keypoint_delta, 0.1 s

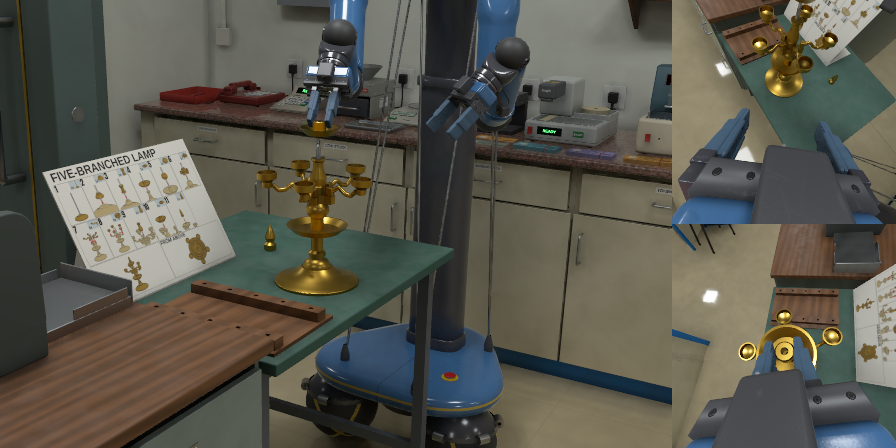R -28 318 1835, -17 71 -68, -97 0 25, 27. L 241 348 1926, -67 71 -24, -33 1 94, 94. Base. Camera 673, 1 28 96, 100 -2 0

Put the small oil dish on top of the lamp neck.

R499504500474499505526499492 L500500500 B500500500
